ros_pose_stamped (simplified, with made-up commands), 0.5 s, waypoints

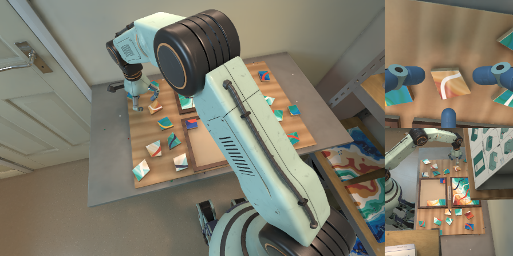R 533 284 83, 1 0 -100, 93 -38 1, 57, tips 0 -37 138, 32 18 137, -32 18 138. Base. Camera 37 195 685, 47 -11 -87, -23 -97 0
pose: {position: {x: 0.5326, y: 0.2837, z: 0.0833}, orientation: {x: 0.830, y: 0.558, z: 0.002, w: 0.002}}
gripper: {position: 0.0572}
thumb: {thumb_x: 0.0000, thumb_y: -0.0369, thumb_z: 0.1382}
index: {index_x: 0.0317, index_y: 0.0184, index_z: 0.1375}
middle: {middle_x: -0.0316, middle_y: 0.0179, middle_z: 0.1375}
base: {forward: 0.0000, left: 0.0000, turn_left: 0.000}

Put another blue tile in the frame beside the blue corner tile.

pose: {position: {x: 0.5326, y: 0.2837, z: 0.0833}, orientation: {x: 0.830, y: 0.558, z: 0.002, w: 0.001}}
gripper: {position: 0.0566}
index: {index_x: 0.0319, index_y: 0.0186, index_z: 0.1379}
middle: {middle_x: -0.0318, middle_y: 0.0181, middle_z: 0.1373}
base: {forward: 0.0533, left: -0.0018, turn_left: 0.001}
